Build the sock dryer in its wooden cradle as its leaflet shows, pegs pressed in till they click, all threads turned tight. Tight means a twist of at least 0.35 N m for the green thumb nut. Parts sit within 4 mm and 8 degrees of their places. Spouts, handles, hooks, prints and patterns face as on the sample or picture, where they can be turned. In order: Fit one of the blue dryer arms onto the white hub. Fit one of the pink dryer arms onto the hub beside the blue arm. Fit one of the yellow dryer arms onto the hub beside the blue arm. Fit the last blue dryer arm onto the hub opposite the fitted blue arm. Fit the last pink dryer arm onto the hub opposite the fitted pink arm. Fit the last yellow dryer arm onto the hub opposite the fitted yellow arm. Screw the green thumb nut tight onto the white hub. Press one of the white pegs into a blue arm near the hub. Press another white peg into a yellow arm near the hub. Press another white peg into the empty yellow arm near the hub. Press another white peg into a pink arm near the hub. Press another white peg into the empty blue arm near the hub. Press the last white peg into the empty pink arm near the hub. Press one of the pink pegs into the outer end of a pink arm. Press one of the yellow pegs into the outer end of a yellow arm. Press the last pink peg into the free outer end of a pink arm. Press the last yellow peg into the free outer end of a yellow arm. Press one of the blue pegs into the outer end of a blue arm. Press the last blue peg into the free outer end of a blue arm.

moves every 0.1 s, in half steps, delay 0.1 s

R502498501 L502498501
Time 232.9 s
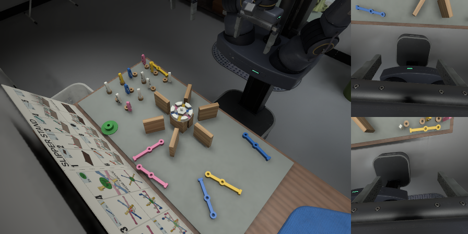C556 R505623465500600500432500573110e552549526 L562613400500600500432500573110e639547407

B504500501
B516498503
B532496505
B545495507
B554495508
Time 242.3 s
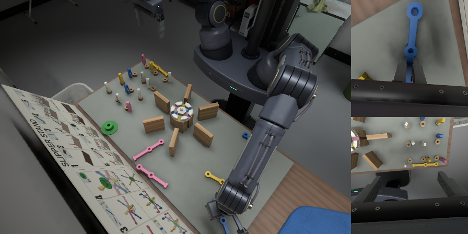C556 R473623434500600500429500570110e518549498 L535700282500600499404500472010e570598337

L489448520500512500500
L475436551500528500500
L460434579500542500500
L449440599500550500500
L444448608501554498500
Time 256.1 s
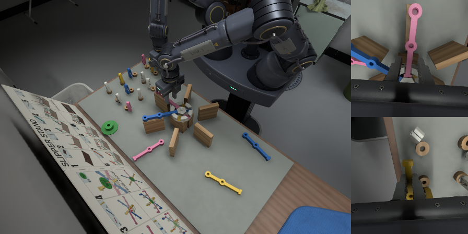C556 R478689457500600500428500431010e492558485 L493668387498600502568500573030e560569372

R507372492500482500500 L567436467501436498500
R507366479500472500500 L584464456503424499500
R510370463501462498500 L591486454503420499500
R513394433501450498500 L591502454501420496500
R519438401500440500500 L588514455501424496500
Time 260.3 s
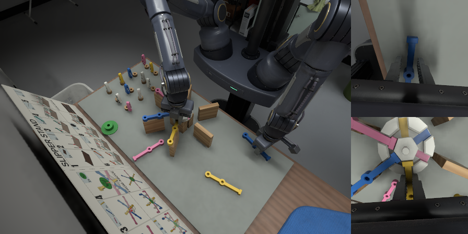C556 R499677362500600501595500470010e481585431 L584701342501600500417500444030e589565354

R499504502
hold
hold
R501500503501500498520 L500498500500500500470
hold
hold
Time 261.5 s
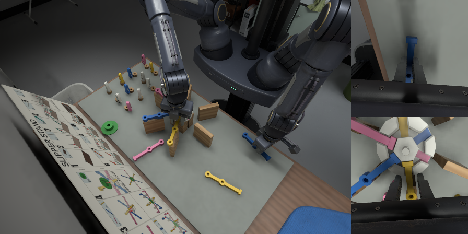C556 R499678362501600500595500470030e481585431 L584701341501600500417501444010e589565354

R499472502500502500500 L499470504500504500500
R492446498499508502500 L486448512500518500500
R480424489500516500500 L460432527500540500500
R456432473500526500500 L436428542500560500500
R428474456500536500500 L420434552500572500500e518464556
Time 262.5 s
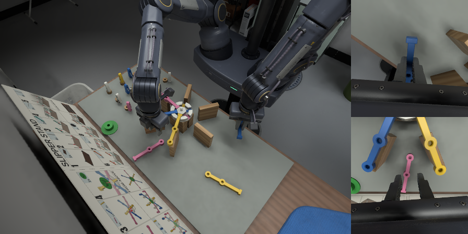C556 R474676346501600501572500431030e482599419 L555676359500600500405500531010e593551375

R447584468499528502500 L410466557500576500500
R464576480499520502500 L407468560500578500500
R484556491499512502500 L409474559502576501500
R494534498 L413484554501574503500
R500514500 L423498549499566502500
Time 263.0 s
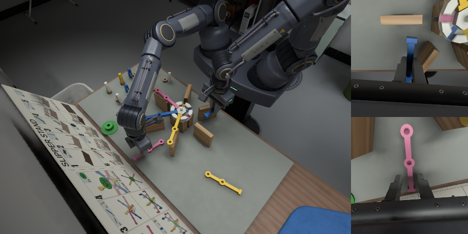C556 R464694339501600501557501418030e485616412 L530668373500600500448500585010e584553376

R501504503 L442514538500550500500
L467526523500532500500
L487526508501516503500
L497514503
hold
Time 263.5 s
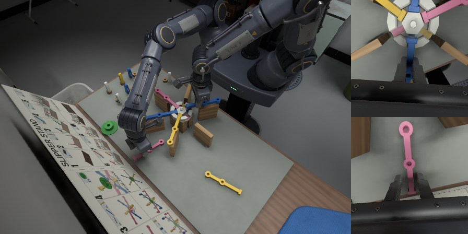C556 R463695339500600501557500418030e484616412 L519672380499600500479500598010e574558375

hold
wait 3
L504498499
hold
hold
L501500503
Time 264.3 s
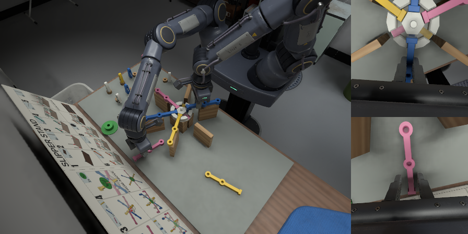C556 R463695339500600501557501418030e484616412 L520672379499600500478500598010e575557375

hold
R502504501 L501500503498500499500
R504514501498500499500 L499502502
R504522501 L499508504
R502522501 L499514502
R500516500 L502518501
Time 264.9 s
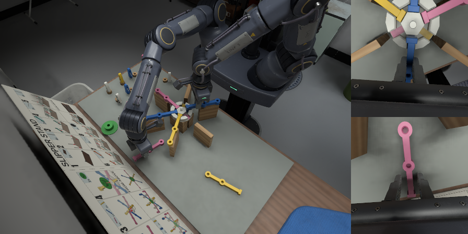C556 R464699339501600500557500418030e484618411 L519674380499600499478500598010e573558376

R501508503 L502518501
R501502503 L501516503
L501510503
L502506501
hold
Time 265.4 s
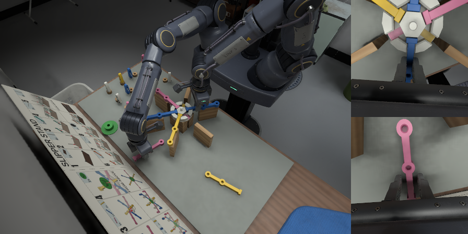C556 R464701339501600500557500418030e484619411 L519678380499600499478500598010e570560375

hold
hold
hold
R504498501
hold
hold
hold
L502498501
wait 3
R501498503499500502470 L501500503500500500520
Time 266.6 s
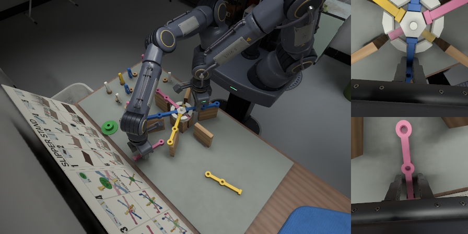C556 R464701339501600500557500418030e484619411 L519678380499600499478500598010e571560375

hold
hold
hold
hold
R502498501
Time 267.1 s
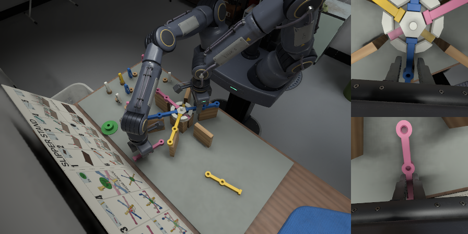C556 R464701339500600500557500418010e484618411 L519678380499600500478500598030e570560375

R502490501 L500492500
R502472501 L500474500
R501446503500502500500 L504452495500502500500
R501414503500504500500 L510430476500510500500
R505388504500508500500 L521430448500518500500
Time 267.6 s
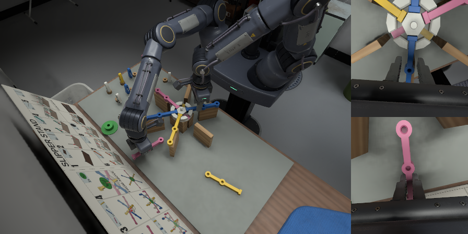C556 R464691339500600500556500417010e484612413 L520669378500600500481500598030e577556375

R511372506500516500500 L533458412500526500500
R520368509501528498500 L541492387501530498500
R534372517501540498500 L544518378501532498500
R557388527500552500500 L544530378498534499500
R581422541500564500500 L544536384498534499500
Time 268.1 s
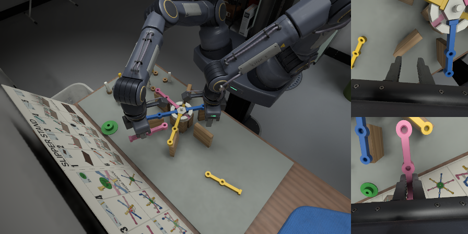C556 R471659342500600499530499405010e488591419 L530668350500600500508500600030e589558363

R602462550501574498500 L541540385500534500500
R609504554501578498500 L541546387500532500500
R613532553501582498500e524448529 L541550387498532499500
R611548553501582498500 L539554391498532499500
R605552551501578498500 L538560397499530502500
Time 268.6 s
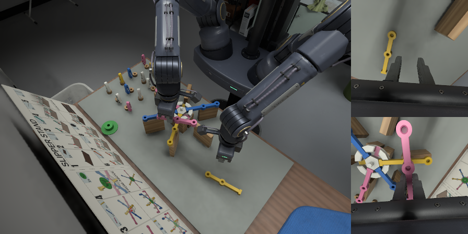C556 R498660355500600499461499408010e494573429 L541680320501600500536500593030e592569348

R592554547501568498500 L531562416499526502500
R574550539501556498500 L522560438498520499500
R545544525501536498500 L511550466498512499500
R521532513500520500500 L504536487498506499500
R508518507
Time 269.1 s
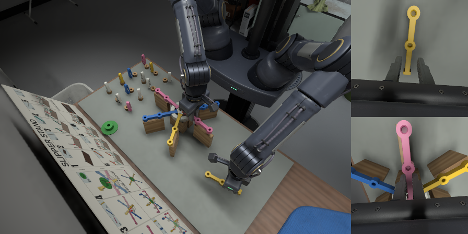C556 R514672363500600500427500432010e501569428 L546694305501600500550499586030e592581338

R503504503500502500500 L499502502
hold
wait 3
R497498501 L499498504
hold
R499498504
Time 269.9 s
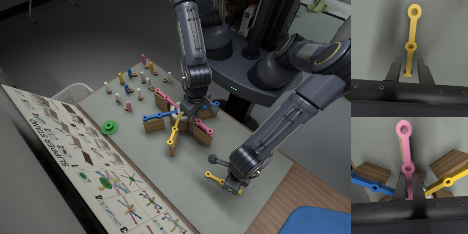C556 R515673363500600500426500433010e502570427 L546695305501600500551500586030e591581338

hold
hold
R499502502 L501508503499502502500
R499504502 L501520504
R501510503 L501526504
R501514503 L499522502
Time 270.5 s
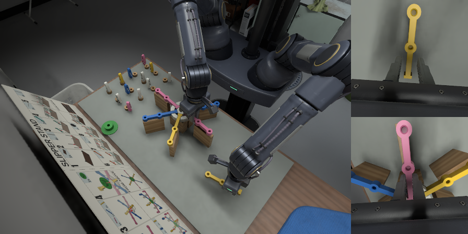C556 R514674363500600500426500433010e501570427 L546698305500600500551500586030e591583337

R501516503 L499514502
R499516502 L501504503
R499514502
R499510502
hold
